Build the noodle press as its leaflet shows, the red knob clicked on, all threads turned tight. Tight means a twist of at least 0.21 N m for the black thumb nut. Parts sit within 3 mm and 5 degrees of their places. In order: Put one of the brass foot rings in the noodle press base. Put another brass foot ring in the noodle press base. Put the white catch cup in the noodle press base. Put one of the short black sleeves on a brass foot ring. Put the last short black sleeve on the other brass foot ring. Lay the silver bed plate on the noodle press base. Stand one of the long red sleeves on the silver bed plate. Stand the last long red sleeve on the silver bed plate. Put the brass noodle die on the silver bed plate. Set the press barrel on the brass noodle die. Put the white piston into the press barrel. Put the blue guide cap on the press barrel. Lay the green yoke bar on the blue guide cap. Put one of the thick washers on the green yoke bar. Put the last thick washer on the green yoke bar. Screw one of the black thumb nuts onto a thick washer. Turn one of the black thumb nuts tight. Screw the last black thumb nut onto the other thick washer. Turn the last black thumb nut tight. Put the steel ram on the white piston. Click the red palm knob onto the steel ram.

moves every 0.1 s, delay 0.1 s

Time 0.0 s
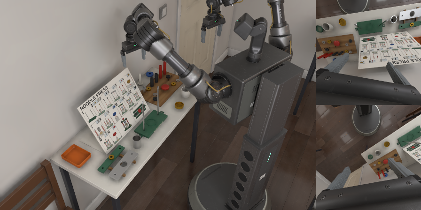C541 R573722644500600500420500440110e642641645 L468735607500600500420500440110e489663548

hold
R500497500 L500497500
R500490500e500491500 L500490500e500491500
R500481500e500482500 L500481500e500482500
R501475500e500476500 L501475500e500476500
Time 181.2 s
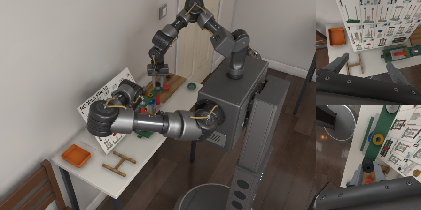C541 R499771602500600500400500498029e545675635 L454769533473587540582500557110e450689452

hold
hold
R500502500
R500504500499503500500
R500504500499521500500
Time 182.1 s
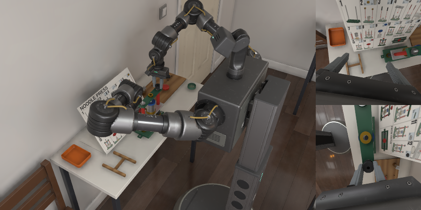C541 R499772602500600500413500550029e544679637 L454768533473587540582500557110e450689452

R499501500500558500500
R499501500500557500500
R499501500499557500500
R499501500499557500500e500499499
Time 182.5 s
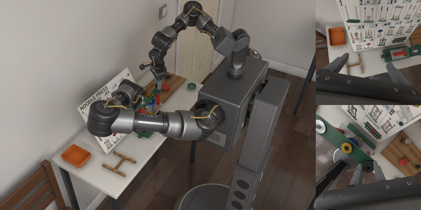C541 R499772602500600500473500596029e544682638 L454768533472587540582500557110e450689452

R499501500499557500500
R499501501499557500500e500500499
R498501501499558500500
R498501501499557500500e500498499
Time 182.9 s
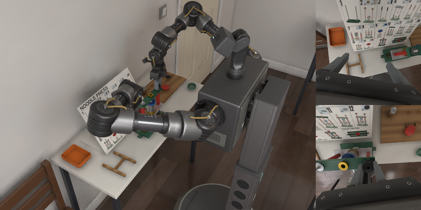C541 R499772601500600500556500583029e544683638 L454768532472587540582500557110e450689452

R498501501500557500500
R498501501500557500500
R498501501499556500500e501499500
R499501501500557500500
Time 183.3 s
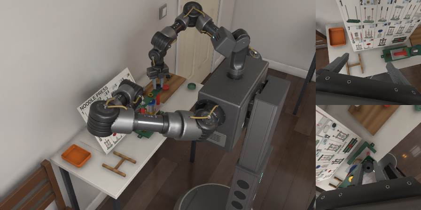C541 R499772601500600500595500530029e543683638 L454768532472587540582500557110e450689452

R499501502500558500500e501500501
R499501502500557500500e501503503
R499501502500557500500e501497499
R499501502500557500500
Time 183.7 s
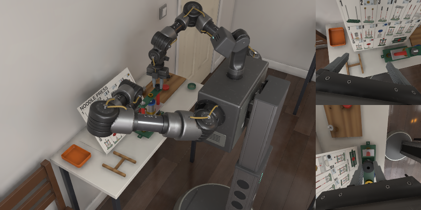C541 R499772601500600500585500447029e544682638 L454768532472587540582500557110e450689452

R499501502500558500500e500502501
R499501502500558500500e501497500
R500501502500558500500
R500501502500557500500e500502501
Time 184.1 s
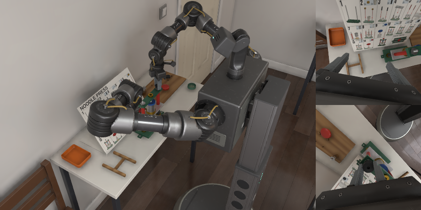C541 R499773601500600500522500402029e544682638 L454768532472587540582500557110e450689452

R500501501500549500512
R500501501500512500500
R500501501500471500500
R500501500500445500500e501491496
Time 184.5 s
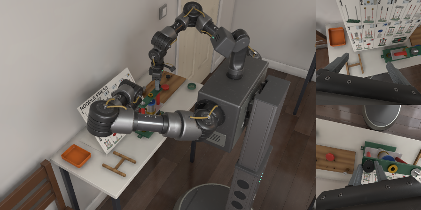C541 R499773602500600500500500400041e544683639 L454769533473587540582500557110e450689452

R500500500500439500500
R500499500500439500500
R500499500500439500500e501489494
R500500500500439501500
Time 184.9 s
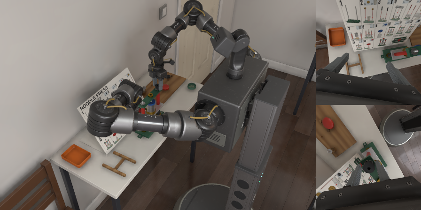C541 R499773602500600500574500433041e544679637 L454768533473587540582500557110e450689452

R500500500500438501500
R500500500500439500500e501490494
R500499500500439500500
R501500500500439500500
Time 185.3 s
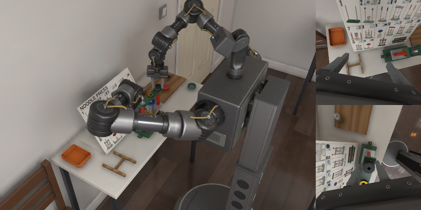C541 R499773602500600500600500500041e544676635 L454768533473587540582500557110e450689452

R501500500500439501500e501489493
R500500500500440501500
R500499500500439500500
R500500500500439500500
